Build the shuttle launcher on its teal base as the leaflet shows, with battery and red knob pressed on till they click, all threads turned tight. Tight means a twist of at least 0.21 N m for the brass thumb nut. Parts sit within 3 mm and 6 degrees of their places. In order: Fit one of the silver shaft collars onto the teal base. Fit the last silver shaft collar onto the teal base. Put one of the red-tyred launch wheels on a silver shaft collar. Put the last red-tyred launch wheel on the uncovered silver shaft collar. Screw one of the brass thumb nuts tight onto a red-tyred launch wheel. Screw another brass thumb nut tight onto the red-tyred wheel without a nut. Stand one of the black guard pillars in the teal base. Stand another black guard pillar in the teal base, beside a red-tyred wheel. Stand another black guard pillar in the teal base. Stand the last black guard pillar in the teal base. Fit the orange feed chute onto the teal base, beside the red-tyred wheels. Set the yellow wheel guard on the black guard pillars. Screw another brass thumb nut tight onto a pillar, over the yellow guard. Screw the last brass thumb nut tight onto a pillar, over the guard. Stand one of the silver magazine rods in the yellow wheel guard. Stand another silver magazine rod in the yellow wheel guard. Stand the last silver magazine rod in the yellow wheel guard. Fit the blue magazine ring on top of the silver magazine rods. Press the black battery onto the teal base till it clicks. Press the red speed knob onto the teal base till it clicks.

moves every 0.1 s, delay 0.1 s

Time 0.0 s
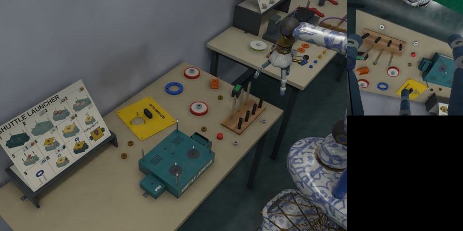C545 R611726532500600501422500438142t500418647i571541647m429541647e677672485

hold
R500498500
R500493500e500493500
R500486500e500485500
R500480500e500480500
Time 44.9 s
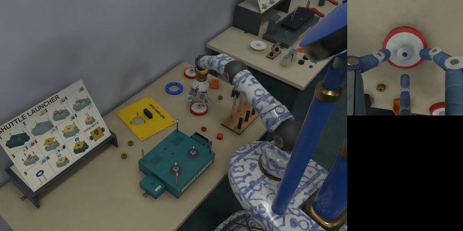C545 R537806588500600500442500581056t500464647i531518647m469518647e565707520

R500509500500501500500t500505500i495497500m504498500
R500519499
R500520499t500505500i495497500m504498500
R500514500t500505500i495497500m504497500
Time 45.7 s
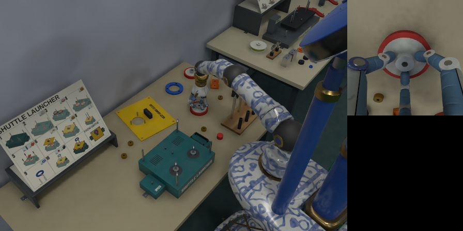C545 R537814588500600500442500582038t500473647i523513647m476514647e564714521

Rt500505500i495497500m504498500
Rt500501500i495497500m504498500
Ri499500499m504498500
Rm505498500
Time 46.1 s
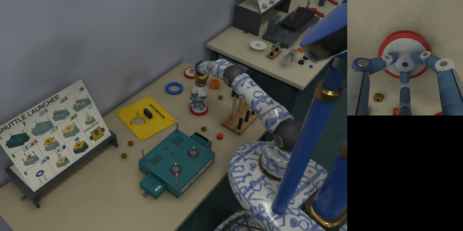C545 R537814588500600500442500582029t500477647i518511648m480511647e564713521

Rt500506498i493496497m505498498
Rt500512495i485491493m511494494
Rt500514494i482490491m513492492
Rt500512495m513492493
Ri484490492
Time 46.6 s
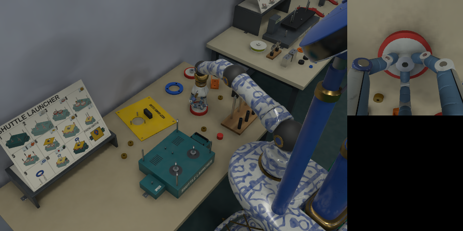C545 R537814588500600500442500582025t500479646i517510647m482510646e564713521

hold
hold
R500491496
R499482490
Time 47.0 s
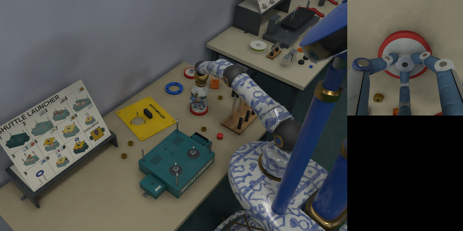C545 R537814588500600500442500582025t500479646i517510647m482510646e564713521

R496474477t500513495i484489491m515493493
R495469463500499499500t500514494i482488490m517492491e488447478
R494466454t500516493i480487488m519491490e488445471
R493464450499499499500i479486487m520490489
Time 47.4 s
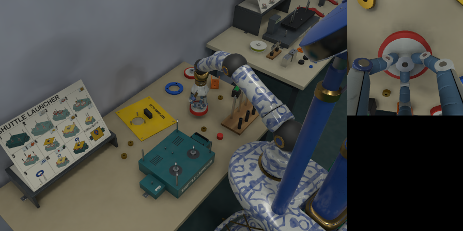C545 R535802576500600501441499581025t500479646i517510647m482510646e561696515

R493466448499498500500
R493470448499498500500
R494477453498499499500
R495484460498499499500
